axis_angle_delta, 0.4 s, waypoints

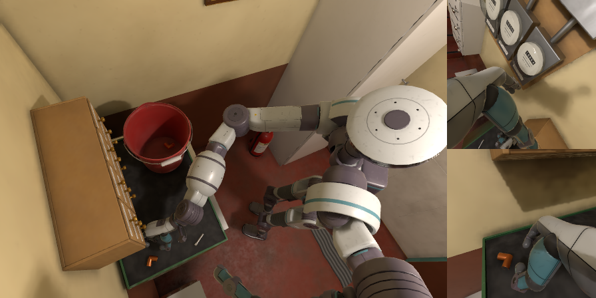R 596 503 47, -9 55 -83, 99 16 0, 24, tips 24 27 133, 25 89 136, 9 54 92. L 364 575 739, 87 -5 -49, 20 -88 44, 119, tips 21 14 152, 30 -130 154, 6 -130 154. Camera 437 516 1202, 3 -44 -90, -93 -33 13

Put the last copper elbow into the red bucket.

right position: 0.1 1.0 -0.6; rotation: 0.74 0.06 -0.67 1.4; gripper: 2.5; thumb: 0.0 0.0 0.1; middle: 0.0 0.0 -0.1
left position: 0.0 0.0 -0.1; rotation: -0.19 0.64 -0.75 0.1
